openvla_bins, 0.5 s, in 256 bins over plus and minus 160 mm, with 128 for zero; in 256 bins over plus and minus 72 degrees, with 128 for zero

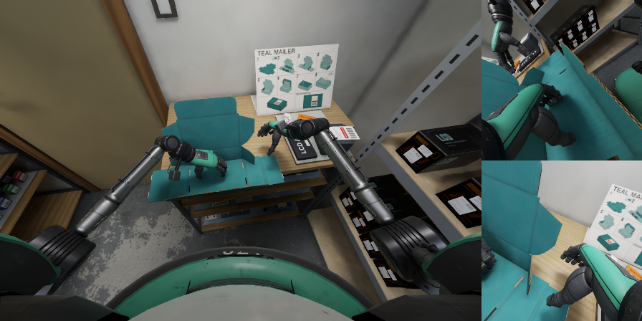R 97 -70 667, -39 57 72, -28 -82 50, 83, tips 15 -2 125, 21 96 125, 4 96 125, -12 97 121, -27 94 107. L -117 59 663, 0 58 81, -98 14 -10, 73, tips 15 -3 124, 21 -91 125, 4 -90 125, -13 -91 122, -27 -93 108. Base. Head 0 53. Camera 1409, 0 -59 -81

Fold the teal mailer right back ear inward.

122 174 139 140 149 107 221 128 128 128 128 128 128 128 128 128 128 128 128 128 128 128 128 128 128 128 128 128 198 128 128 128 128 128 128 128 127 128 128 128 128 128 128 128 128 128 128 128 128
